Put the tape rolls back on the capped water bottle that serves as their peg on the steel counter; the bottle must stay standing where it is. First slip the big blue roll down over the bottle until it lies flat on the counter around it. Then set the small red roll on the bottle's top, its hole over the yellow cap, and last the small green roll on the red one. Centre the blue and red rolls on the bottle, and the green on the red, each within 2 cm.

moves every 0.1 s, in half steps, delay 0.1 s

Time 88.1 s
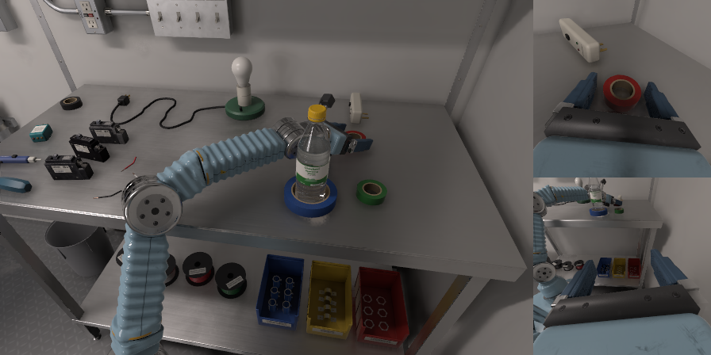C540 R540603232513521597598483491094e454606183 L558616425579534552555500416083e444602351

L498498500500500500460
L498496500500500500460
L500496498500500500490
L500496498500500498490
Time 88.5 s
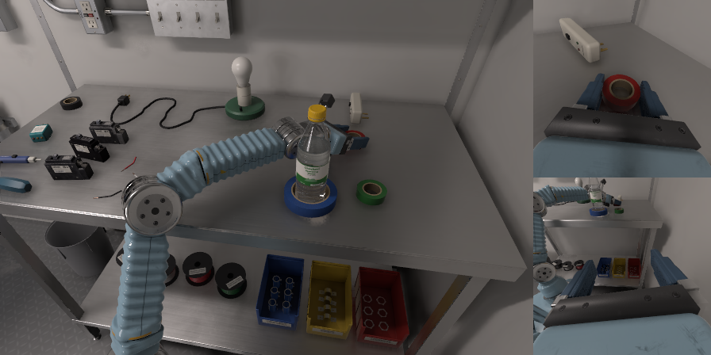C540 R540603232513521597598483491094e454606183 L557617425578534552555500416060e444602351

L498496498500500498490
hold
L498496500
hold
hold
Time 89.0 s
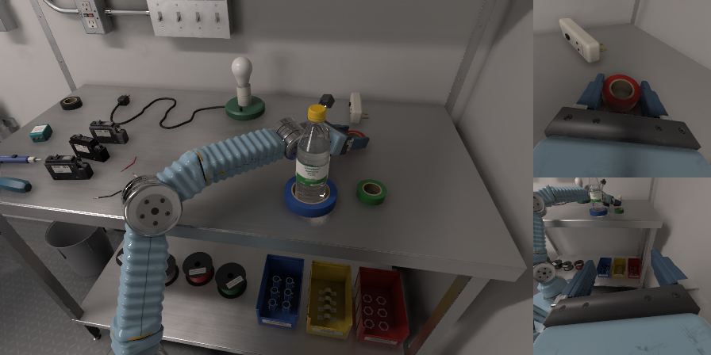C540 R540603232513521597598483491094e454606183 L558617425579534552555500416060e444602351

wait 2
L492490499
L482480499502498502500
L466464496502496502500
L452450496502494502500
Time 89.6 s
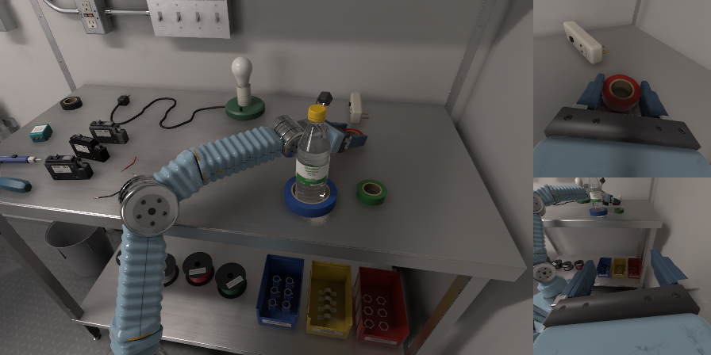C540 R540603232513521597598483491094e454606183 L555614425578534553556501417060e443601351

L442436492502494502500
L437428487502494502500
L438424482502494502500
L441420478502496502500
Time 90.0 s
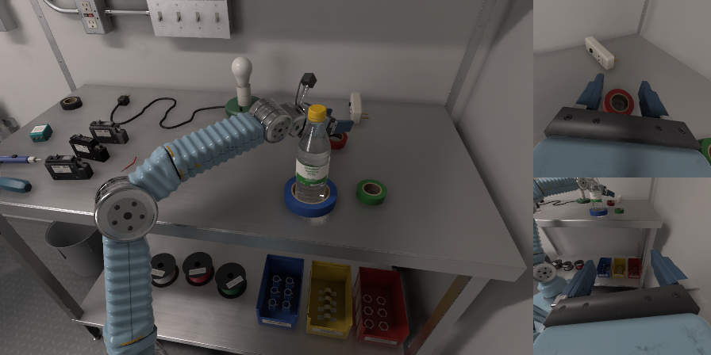C540 R540603232513521597598483491094e454606183 L543601423575534557559503420058e436598345

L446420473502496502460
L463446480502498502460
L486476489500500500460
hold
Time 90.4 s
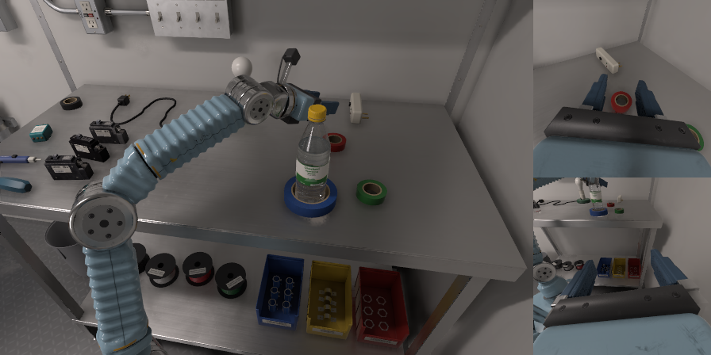C540 R540603232513521597598483491094e454606183 L534588418573535558561504421050e430595340

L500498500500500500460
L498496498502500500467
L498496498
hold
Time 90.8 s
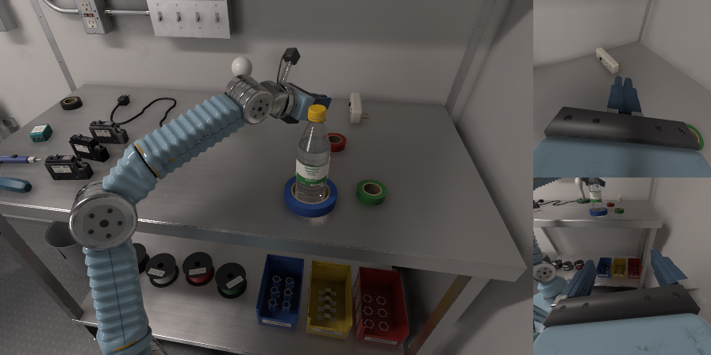C540 R540603232513521597598483491094e454606183 L534588418573535558561504421000e430595340

hold
L504508503498500502540
L509522506495498505540
L519544509490496511540
